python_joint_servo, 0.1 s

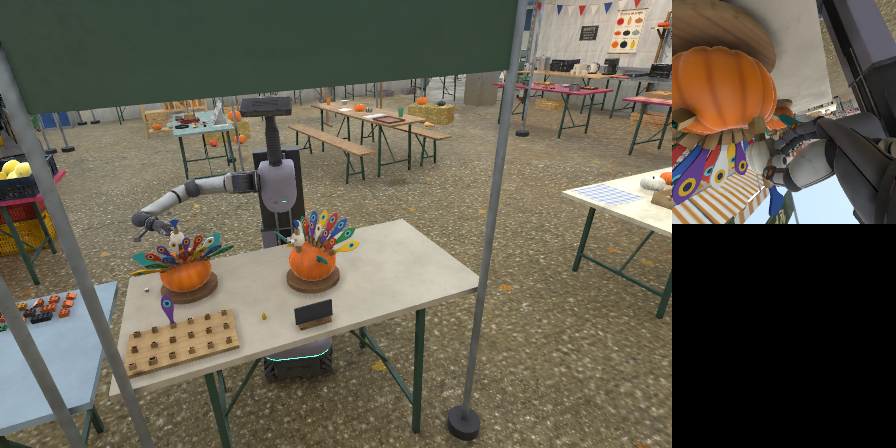R joints 107 116 67 79 -18 -96 140, 314 -456 216, 85 50 14, -37 78 -50, 25, tips 12 20 104, 20 56 104, 5 59 105, -8 34 53. Torso joints 769. Base. Camera 1842 119 936, -90 7 -43, 10 99 -5
arm.servo_j([1.867, 2.030, 1.167, 1.376, -0.316, -1.672, 2.441])
arm.gripper.move(0.025)
arm.move_thumb(0.012, 0.020, 0.104)
arm.move_index(0.020, 0.056, 0.104)
arm.move_middle(0.005, 0.059, 0.105)
arm.move_ring(-0.008, 0.034, 0.053)
torso.move(0.769)
base.move(0.000, 0.000, 0.000)

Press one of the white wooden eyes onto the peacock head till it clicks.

arm.servo_j([1.842, 2.074, 1.248, 1.373, -0.326, -1.736, 2.480])
arm.gripper.move(0.028)
arm.move_index(0.020, 0.062, 0.105)
arm.move_ring(-0.008, 0.034, 0.055)
